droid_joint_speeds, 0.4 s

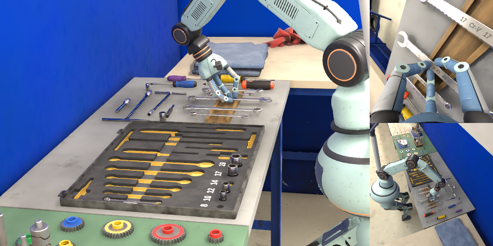R joints 34 43 81 -13 75 -30, 322 -335 826, -54 0 -84, 84 1 -54, 13, tips 0 -10 144, 16 7 146, -15 7 146. Torso joints 197. Base. Camera 20 1507 1423, 23 -91 -34, -97 -23 -5

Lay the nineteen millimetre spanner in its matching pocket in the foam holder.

[-0.08, -0.21, 0.10, 0.03, 0.13, 0.04, 1.00, 0.000, 0.000, 0.000, 0.000, 0.000, 0.000, 0.000, 0.000, 0.000, 0.000, 0.000, 0.000, 0.000]
